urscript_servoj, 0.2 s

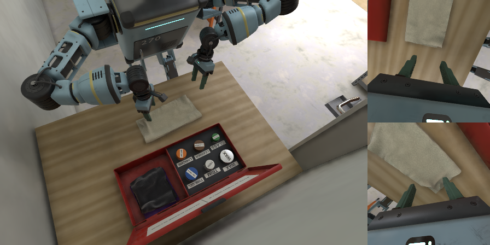R joints 110 52 -84 132 -97 87 23, 396 -179 918, 9 10 -99, 83 -56 2, 69. L joints 141 33 -117 142 73 -56 25, 350 76 926, 24 -25 -94, -97 -6 -23, 60. Torso joints 403. Base. Camera 838 -279 1690, -38 24 -89, 44 90 5
servoj([1.9137, 0.9045, -1.4655, 2.2963, -1.6967, 1.5157, 0.4052]) # right
rq_move(95) # right
servoj([2.4683, 0.5691, -2.0415, 2.4760, 1.2667, -0.9855, 0.4448]) # left
rq_move(117) # left
set_torso([0.403])
set_base([0.000, 0.000, 0.0000])

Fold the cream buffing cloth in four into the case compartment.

servoj([1.9167, 0.8494, -1.4737, 2.2662, -1.6927, 1.5441, 0.5693]) # right
rq_move(89) # right
servoj([2.4769, 0.6085, -2.0520, 2.4639, 1.3136, -0.9667, 0.3665]) # left
rq_move(113) # left
set_base([0.000, 0.000, -0.0002])
